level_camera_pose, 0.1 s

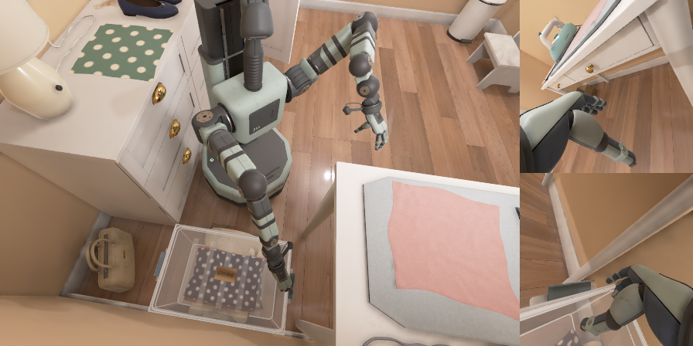R 137 1075 56, 7 99 -13, 42 -15 -89, 48, tips 13 -2 104, 13 80 105, 5 37 62, -8 33 55. L 427 730 533, 1 100 -1, -66 1 75, 81, tips 13 10 103, 18 -89 104, 3 -89 105, -11 -90 102. Camera 1419, 3 89 46, 100 -3 0
R534769264507599487542485411048t500500500i500500500m500500500r500500500 L607682383501600499434501575081t500500500i500500500m500500500r500500500

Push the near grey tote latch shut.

R546770262511598485553481417048i500501501m500500499 L607683383501600499434501575081
